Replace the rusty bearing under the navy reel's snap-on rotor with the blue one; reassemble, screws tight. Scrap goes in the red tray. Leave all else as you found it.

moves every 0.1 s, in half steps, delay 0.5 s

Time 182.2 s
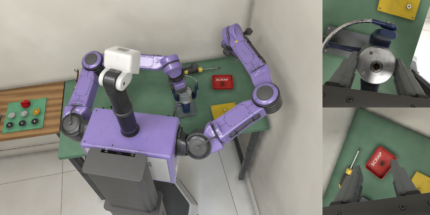C555 R557765511513593533568516428050e569716411 L498778468525597504518499402063e402728477

L500526500
L498524500
L498524500
L498528500
L498534500
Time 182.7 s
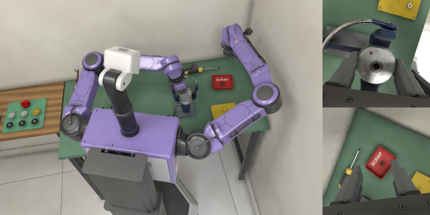C555 R557765511513593533568516428050e569716411 L499780468525597504518499402063e402730477

hold
hold
hold
L498522500
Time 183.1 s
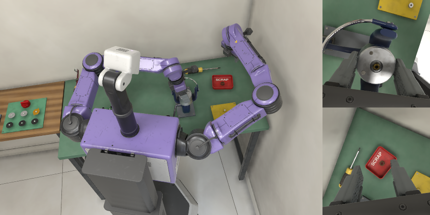C555 R557764511514593534568516428050e569716411 L499782468526597504518500402063e401731478

L498512500
L498502500
L498494500
L498492500
hold
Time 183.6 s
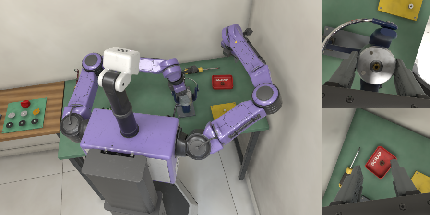C555 R557764511514593534568516428050e570716411 L499782468527596505518500402063e401731478

hold
L498496500498500500510
L498498500498500500508
hold
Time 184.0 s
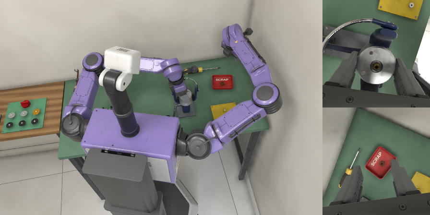C555 R557765511513593533568516428050e569716411 L499782468525597505518500402063e402730477

L500500500
L500474500
L500442498
L500408498
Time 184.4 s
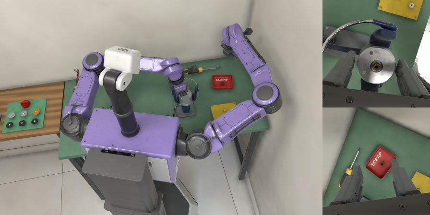C555 R557764511513593533568516428050e569716411 L498781468525597504518500402071e401730477

L498390498
L486384491502500500500
L469388484504500498500
L445404473508500496500
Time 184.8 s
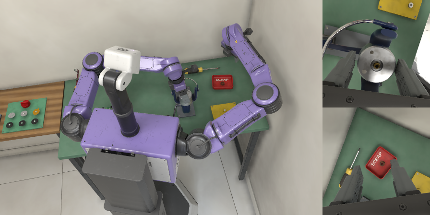C555 R557765511513593533568516428050e569716411 L498778468525597504518499402071e401729477

L428422464510500495500
L428442464510498497500
L440460468508498496500
L463478480
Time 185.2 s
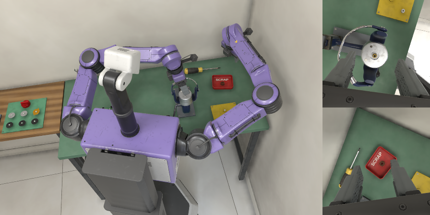C555 R557765511513593533568516428050e569716411 L497760467525597505518500402071e400719474

L482490491
hold
hold
hold
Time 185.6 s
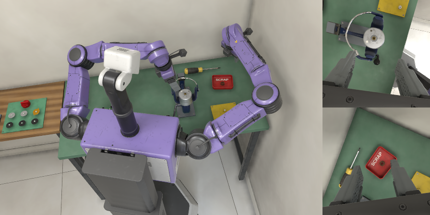C555 R557765511513593533568516428050e569716411 L485748462528595511519505402071e390713473

hold
hold
hold
hold
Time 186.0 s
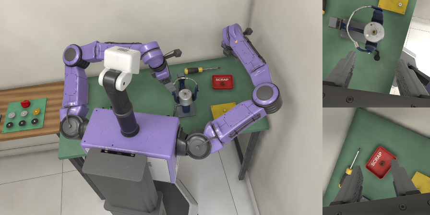C555 R557765511513593533568516428050e569716411 L483747461528595511519506402071e388712473

hold
hold
hold
hold
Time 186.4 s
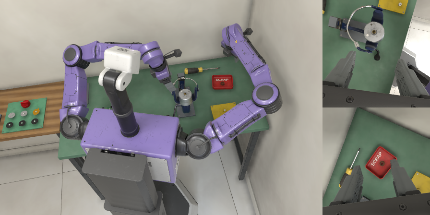C555 R557765511513593533568516428050e569716411 L483747461528595511519506402071e388712473

hold
hold
hold
hold
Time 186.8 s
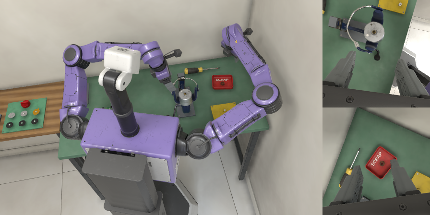C555 R557765511513593533568516428050e569716411 L483747461528595511519506402071e388712473

done
